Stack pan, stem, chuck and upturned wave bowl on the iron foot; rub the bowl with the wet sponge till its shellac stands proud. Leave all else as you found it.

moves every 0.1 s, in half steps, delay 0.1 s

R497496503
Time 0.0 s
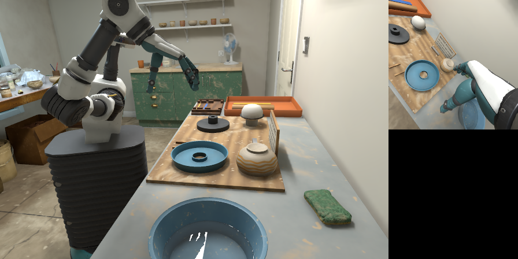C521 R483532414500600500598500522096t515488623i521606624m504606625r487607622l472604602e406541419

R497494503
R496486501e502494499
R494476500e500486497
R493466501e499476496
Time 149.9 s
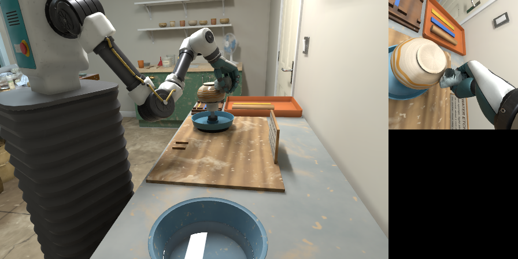C521 R532554501518595476565507575000t515547621i522559625m504555625r487551622l472554609e465552445

R512506514502486506500
R479500457503524503500
R449498438501542502500
R440496451499538498500
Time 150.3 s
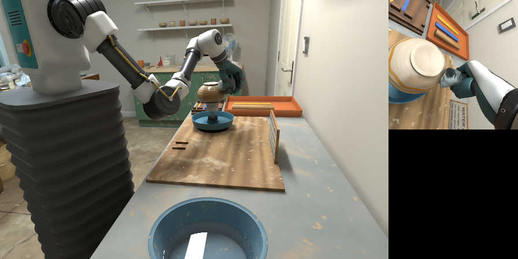C521 R531556499513596477567508574000t515547621i522559625m504555625r487551622l472554609e468551441

R480492496497506497500
R530488538495472497500
R546488566493454495500
R530494569495456494500
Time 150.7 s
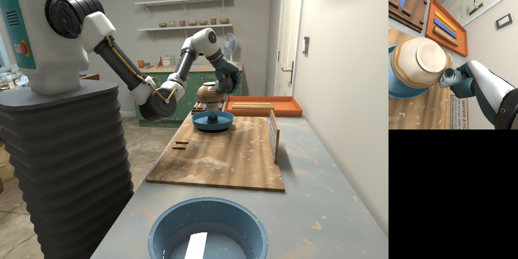C521 R532555501517596476562509578000t515547621i522559625m504555625r487551622l472554609e467551443

R503492521497488497500
R477490464499524498500
R455496438500542500500
R449506446503540503500
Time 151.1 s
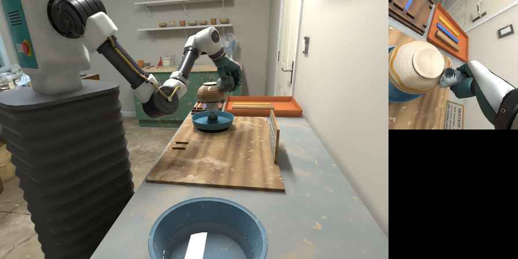C521 R531554501518595474564509576000t515547621i522559625m504555625r487551622l472554609e466552446

R491508487505508506500
R542510525505472509500
R561518559506454513500
R549530566509456516500
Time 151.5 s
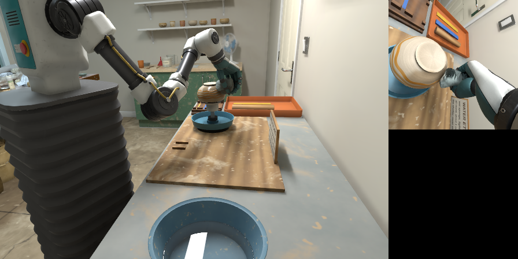C521 R535557503514597478556510582000t515547621i522559625m504555625r487551622l472554609e471548443

R519540513513488518500
R489544444513524518500
R449546420514542517500
R431544438513538515500
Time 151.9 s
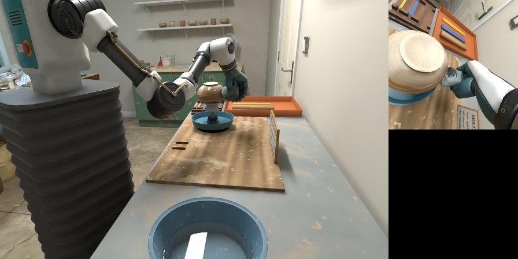C521 R534567498499599487561510579000t515547621i522559625m504555625r487551622l472554609e473546426

R478534493510506515500
R538524544508472512500
R556514584505454509500
R536510585502458506500
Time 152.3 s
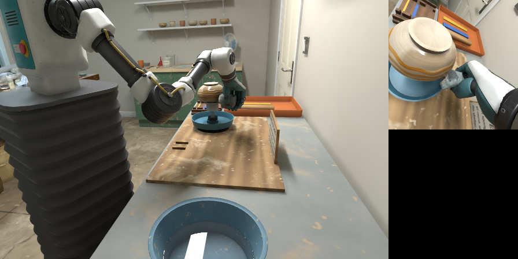C521 R536573503491599492551511585000t515547621i522559625m504555625r487551622l472554609e474545432

R504504526503488503500
R477502451500524500500
R448496421499542498500
R437492436499540498500
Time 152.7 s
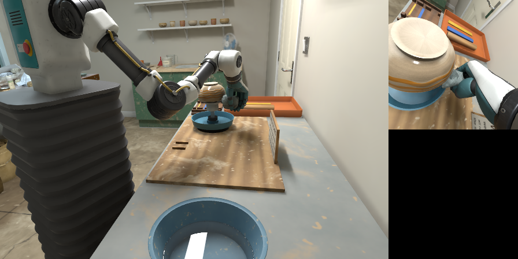C521 R533574499489599494558512581000t515547621i522559625m504555625r487551622l472554609e473545424

R484494490499508498500
R541496541499472498500
R558488580497454497500
R540482584496456495500
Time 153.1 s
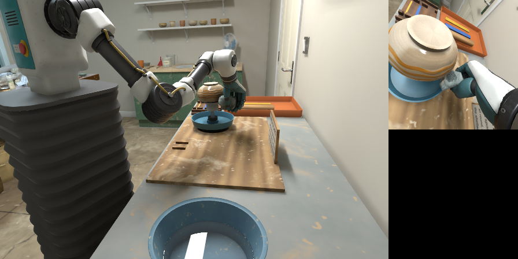C521 R536573503491599492549511586000t515547621i522559625m504555625r487551622l472554609e475545433

R511478522493488492500
R483478446494524490500
R450474414492542488500
R439468431492538488500
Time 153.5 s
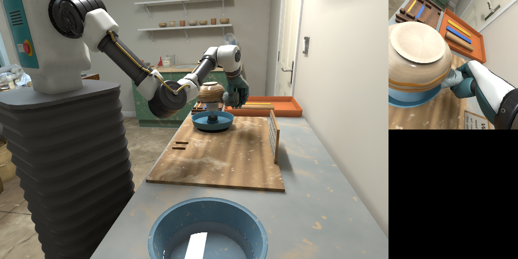C521 R534570499496599488556512582000t515547621i522559625m504555625r487551622l472554609e474545427

R484462490492508488500
R539458548492474488500
R550458586490456488500
R530466590490456488500
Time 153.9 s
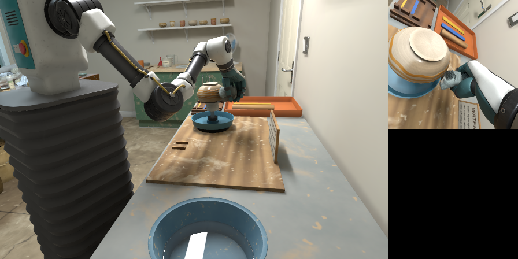C521 R536562501505599484553511584000t515547621i522559625m504555625r487551622l472554609e474546431

R508478562495472491500
R498488528499486496500
hold
R496496498
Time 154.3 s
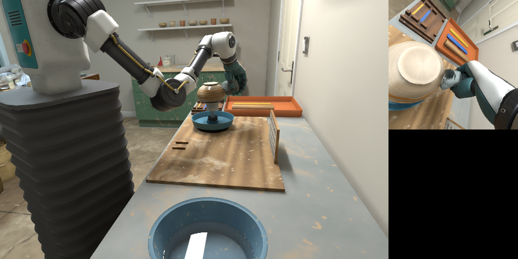C521 R539559512513597482538512592000t515547621i522559625m504555625r487551622l472554609e474545450

hold
hold
hold
hold
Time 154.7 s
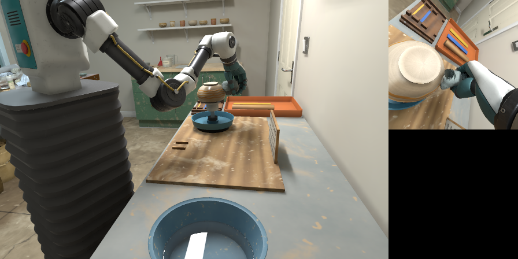C521 R539559512513597482538512592000t515547621i522559625m504555625r487551622l472554609e474545450

hold
hold
R496496498
R496496498
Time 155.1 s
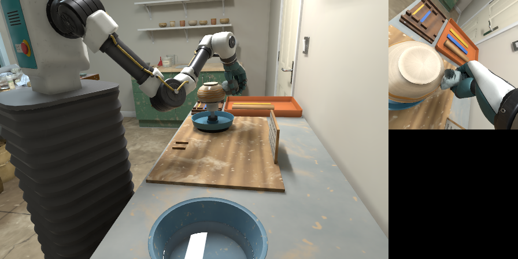C521 R539559512513597482538512592000t515547621i522559625m504555625r487551622l472554609e474545450

R496496498
hold
hold
R484482469495512494500
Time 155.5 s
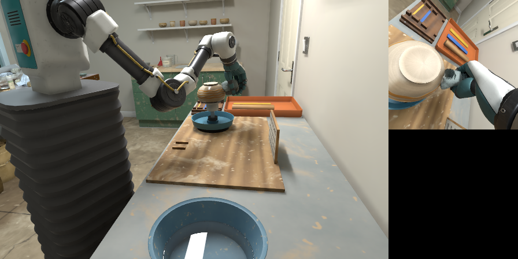C521 R539559511513597482538512592000t515547621i522559625m504555625r487551622l472554609e474545450

R469472439492526488500
R451476434491538487500
R447484451492534491500
R479486497495504494500
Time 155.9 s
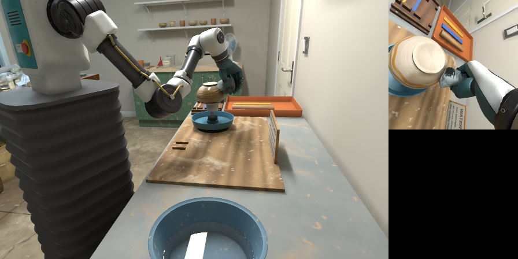C521 R531555499515595474558513580000t515547621i522559625m504555625r487551622l472554609e469550442

R521486543495470494500
R533492572496452498500
R520500572497454500500
R504500520500488500500
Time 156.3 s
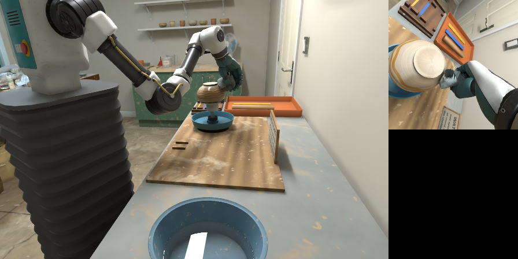C521 R535554509523594476539514591000t515547621i522559625m504555625r487551622l472554609e470548450

R490498458503524503500
R472500427504542505500
R464506436502538506500
R495506485501508504500
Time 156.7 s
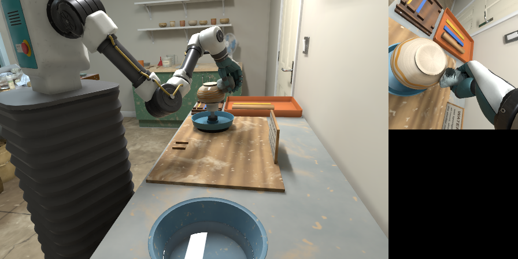C521 R532555501517595474552514584000t515547621i522559625m504555625r487551622l472554609e471548445

R533502538501472504500
R535500575500454503500
R517498578499456498500
R497492524499488496500
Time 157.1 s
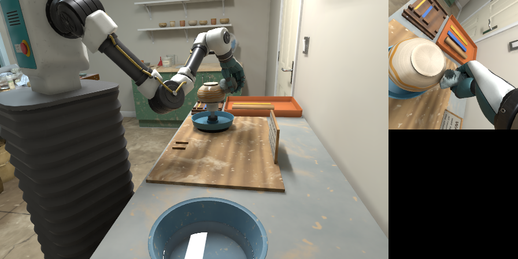C521 R537556509519596478535515592000t515547621i522559625m504555625r487551622l472554609e473546448

R482484457499524493500
R463486426498544491500
R454492440496540493500
R482494492497508497500
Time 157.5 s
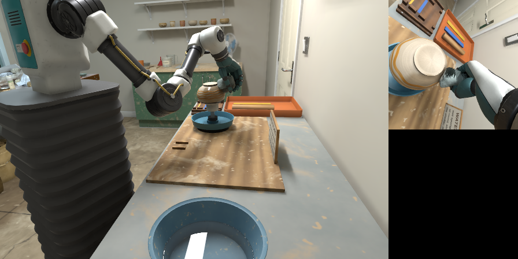C521 R533554502519594473550514585000t515547621i522559625m504555625r487551622l472554609e471548446

R522492541497472500500
R533498572498454501500
R521506571501456504500
R507508515504488507500
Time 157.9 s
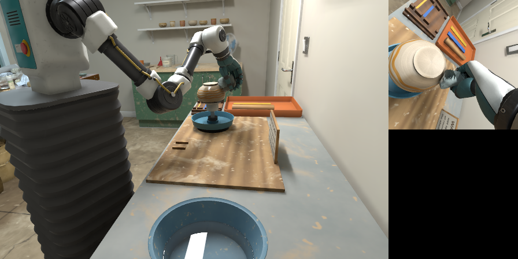C521 R536554510524594476533515593000t515547621i522559625m504555625r487551622l472554609e471548451

R500508450505524509500
R480520415505544512500
R469530421506540516500
R500538479508508519500
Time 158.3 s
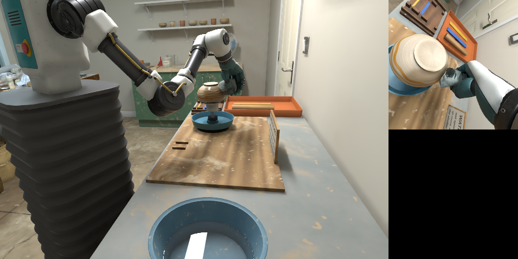C521 R534558501512596477547515587000t515547621i522559625m504555625r487551622l472554609e474547442

R541542541508474522500
R543544587508454522500
R518542592507456520500
R497534527505488515500
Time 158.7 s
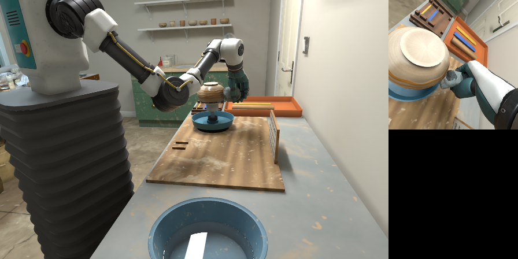C521 R540569512498599483524517596000t515547621i522559625m504555625r487551622l472554609e478542450

R483524446503524510500
R460518408504542507500
R446510422504540505500
R483504486503508503500
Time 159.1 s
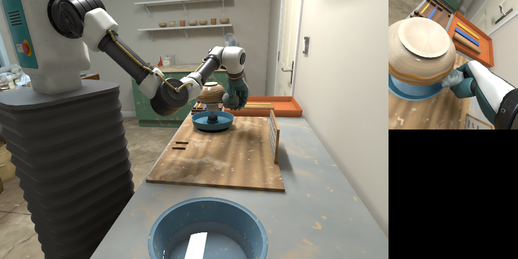C521 R535574500489599487541517590000t515547621i522559625m504555625r487551622l472554609e477543434

R529500552501472502500
R537496595498454501500
R517494594497456500500
R502492524499488498500
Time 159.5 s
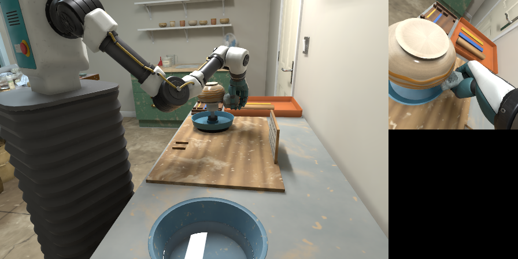C521 R538574510490598485524517596000t515547621i522559625m504555625r487551622l472554609e478543443

R493494446499524496500
R469488405499542493500
R455482420499538493500
R490480485496508493500
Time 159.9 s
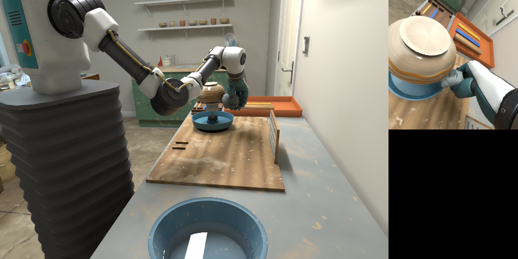C521 R535573501491599486539516590000t515547621i522559625m504555625r487551622l472554609e477543435

R534478552495474491500
R541470600495454488500
R521464601494454487500
R502460530495486485500
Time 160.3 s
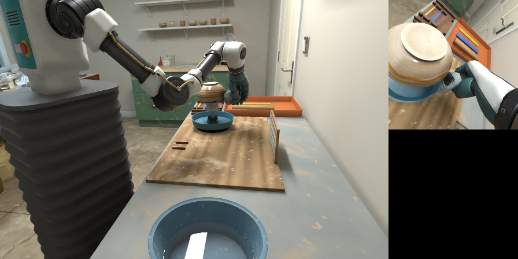C521 R540568510501599483524516596000t515547621i522559625m504555625r487551622l472554609e477543444

R491458450495522485500
R468460414494538484500
R452464425494538484500
R459480461497526490500
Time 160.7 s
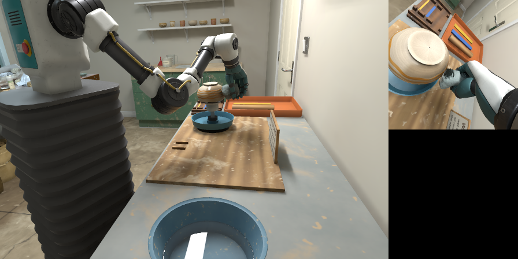C521 R537561501509597478539517590000t515547621i522559625m504555625r487551622l472554609e477544440

R477492488497514497500
hold
hold
R498498501
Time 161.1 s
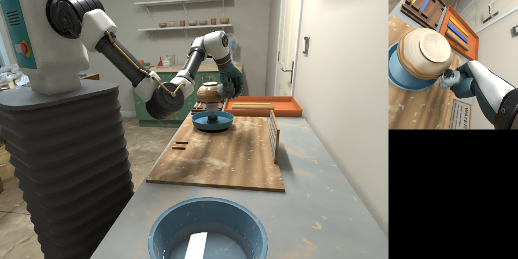C521 R533560498509597476548517586000t515547621i522559625m504555625r487551622l472554609e474546434

hold
hold
R496496501
hold
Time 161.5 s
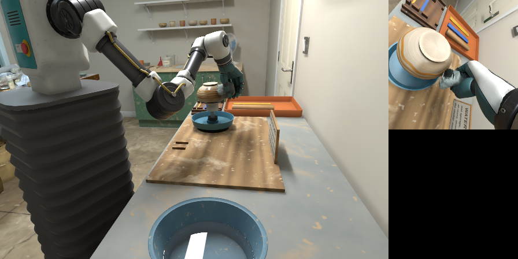C521 R533560498509597476548517586000t515547621i522559625m504555625r487551622l472554609e474546434

hold
R497496503
R498498504
R497498503
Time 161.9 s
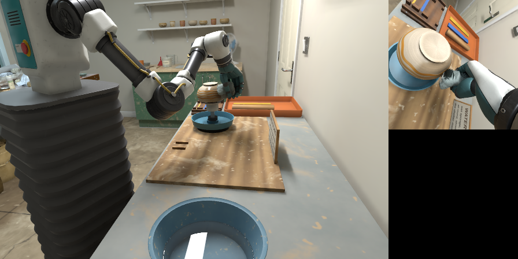C521 R533560498509597476548517586000t515547621i522559625m504555625r487551622l472554609e474546435

hold
hold
R517482541498474494500
R534468579494450490500
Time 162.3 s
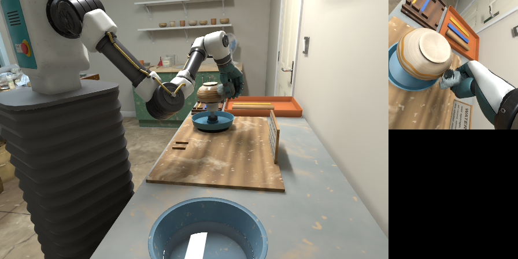C521 R533560498510596476547517587000t515547621i522559625m504555625r487551622l472554609e474546435

R521470601494442487500
R498484586497452487500
R488486523498486491500
R489484457499522493500
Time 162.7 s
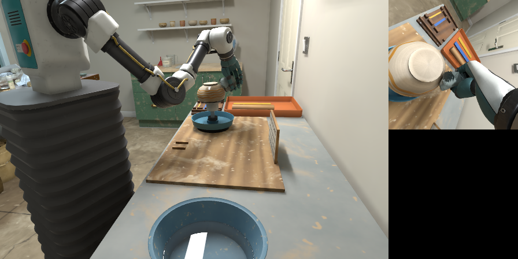C521 R537555517526594479515518597000t515547621i522559625m504555625r487551622l472554609e473545457

R479490423500542494500
R470500434500540497500
R492500488498508501500
R521498546498472504500
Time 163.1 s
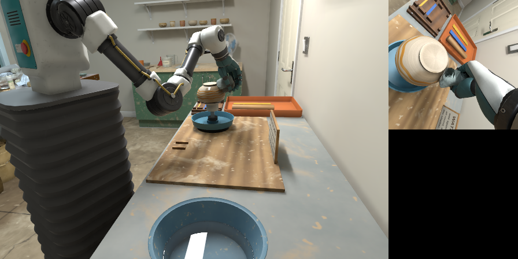C521 R534554503523593473538517591000t515547621i522559625m504555625r487551622l472554609e471548447

R522502578500452506500
R508508574501456507500
R504506517502488506500
R504500452503524503500
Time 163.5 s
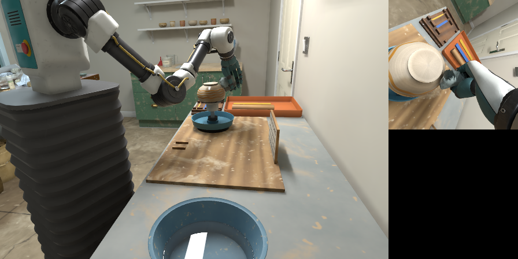C521 R538555518525595479510519598000t515547621i522559625m504555625r487551622l472554609e474544458

R487498417500542500500
R470498425499540498500
R485492486499508496500
R509486550498472494500
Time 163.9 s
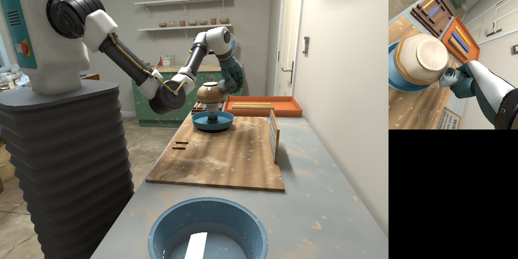C521 R535556503519595474534518592000t515547621i522559625m504555625r487551622l472554609e474546445

R508486586499454493500
R494492579499456493500
R493492519499488496500
R498490454500524497500
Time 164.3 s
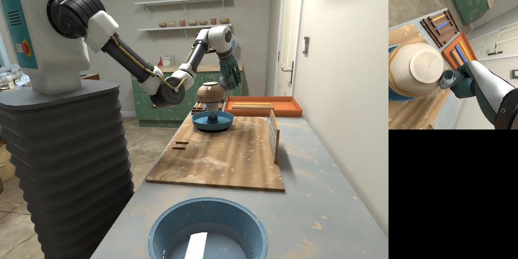C521 R537554518530593480509518598000t515547621i522559625m504555625r487551622l472554609e473545458

R489498423500544500500
R480506430500540503500
R500510484501508507500
R525508544502472511500
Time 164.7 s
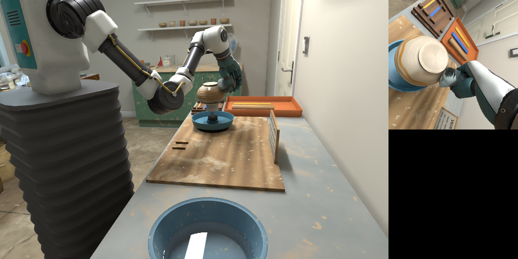C521 R535555504523594473533518593000t515547621i522559625m504555625r487551622l472554609e473547447

R526516583502454514500
R512528582502456517500
R511538519501488520500
R514544443503524521500
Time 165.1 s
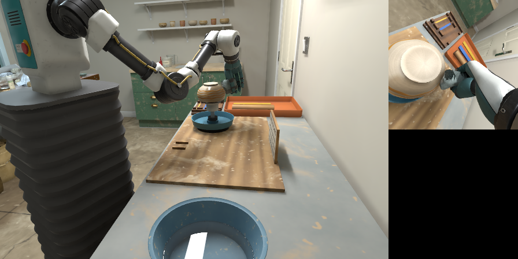C521 R539560519517596480503519598000t515547621i522559625m504555625r487551622l472554609e476541459

R492550399504544520500
R469546408506540519500
R483534477503508516500
R513520552502474514500
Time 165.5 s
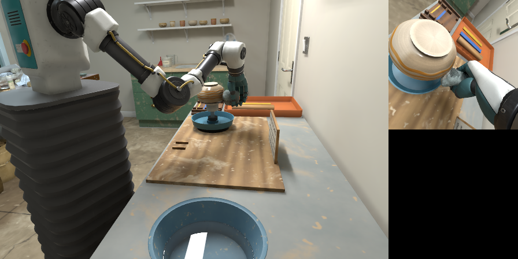C521 R538571502497598481523519595000t515547621i522559625m504555625r487551622l472554609e478543440

R511510599501456510500
R494506600501454507500
R492504533500484503500
R502500453500520500500
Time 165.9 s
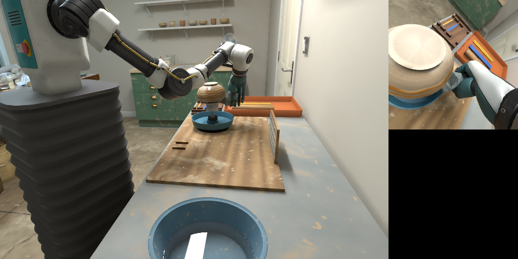C521 R539574519495598481497519598000t515547621i522559625m504555625r487551622l472554609e479538460

R490498406500542497500
R470496410500542497500
R486494478500510497500
R519492553499474498500
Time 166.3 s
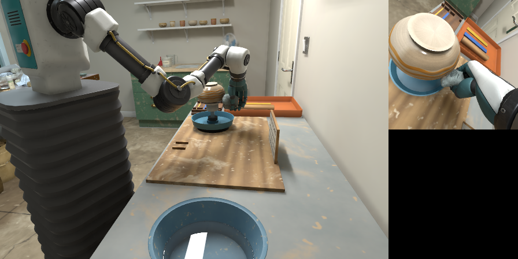C521 R536574502492598482522520595000t515547621i522559625m504555625r487551622l472554609e478542440

R518486601500454497500
R499480603499454493500
R500478534499484490500
R509478452498520489500
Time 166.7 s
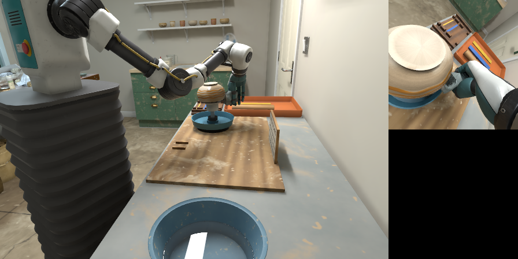C521 R540572519500598480498520598000t515547621i522559625m504555625r487551622l472554609e479538460

R497476405498540486500
R476470407498542486500
R484462475500512487500
R511456556498476486500
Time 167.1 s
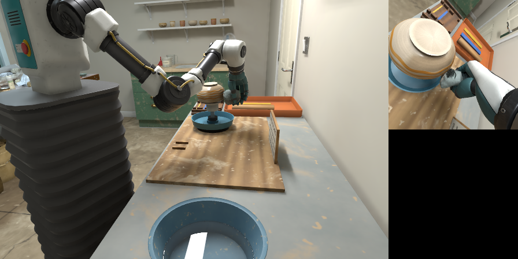C521 R538567502504598479523520595000t515547621i522559625m504555625r487551622l472554609e478542441

R511454602498458486500
R491460603498456486500
R482474568500468487500
R484486530500482494500
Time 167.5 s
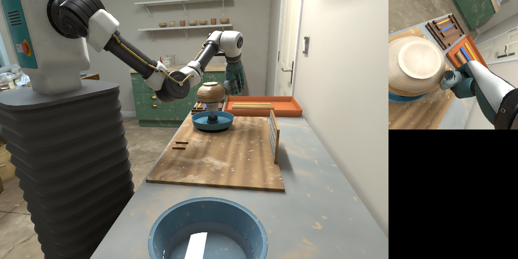C521 R539559522520596482496520598000t515547621i522559625m504555625r487551622l472554609e477540462

R491494505
hold
hold
hold
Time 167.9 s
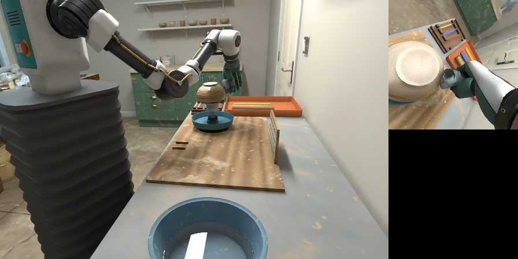C521 R539559522521596482494519598000t515547621i522559625m504555625r487551622l472554609e476540463

hold
hold
hold
hold
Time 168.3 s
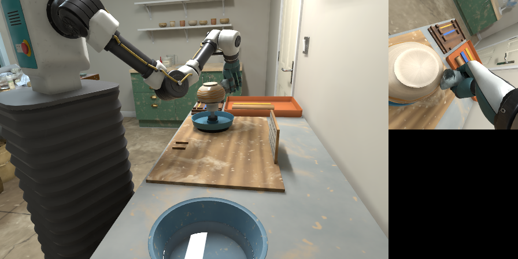C521 R539559523521596482494519598000t515547621i522559625m504555625r487551622l472554609e476540463

R496496498
R496496495
hold
hold
